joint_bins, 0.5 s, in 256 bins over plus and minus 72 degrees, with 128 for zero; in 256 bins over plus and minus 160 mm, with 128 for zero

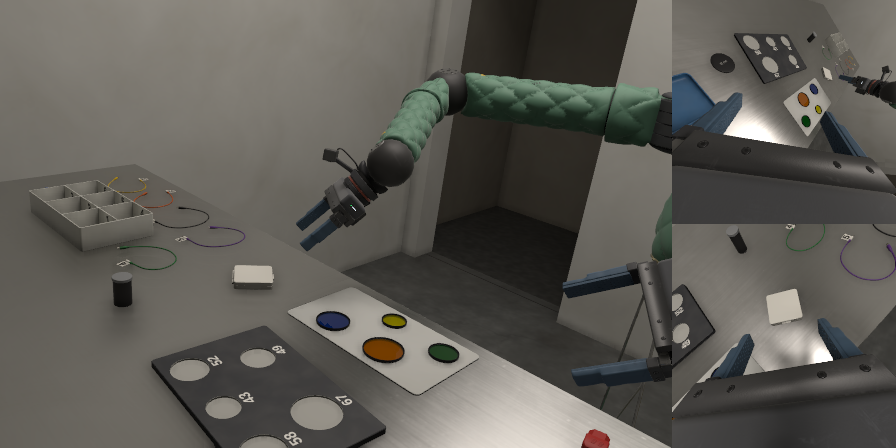R joints 90 36 -98 103 42 -67 -101, 909 -83 104, 71 2 -70, 3 -100 0, 90. L joints -9 66 21 132 -104 54 31, 640 431 210, 74 -44 -50, -25 -88 40, 110. Torso joints 587. Camera 1005 981 539, -13 -92 -36, -99 11 9

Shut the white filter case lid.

129 129 128 130 130 126 128 208 128 128 128 128 128 128 128 255 128
